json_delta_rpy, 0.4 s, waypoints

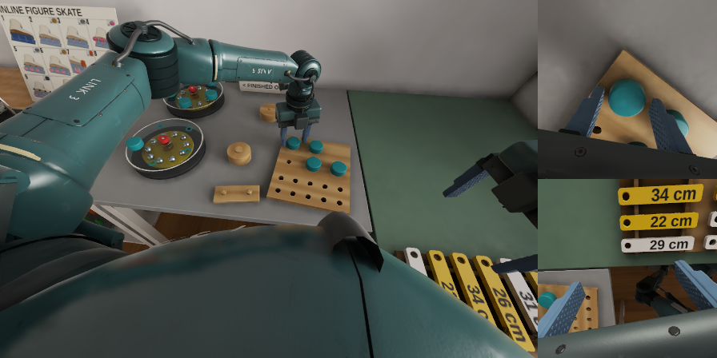R 303 -238 184, 0 1 -100, -93 -36 -1, 106. L 554 83 37, -1 -1 -100, 47 -89 0, 54. Base. Head 17 54. Camera 99 22 466, 56 17 -81, 30 -96 0

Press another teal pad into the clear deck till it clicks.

{"left": {"position": {"x": -0.3, "y": 0.0, "z": -3.6}}, "base": {"forward": 0.1, "left": 0.0, "turn_left": 0.0}, "head": {"pan": -0.1, "tilt": 0.0}}
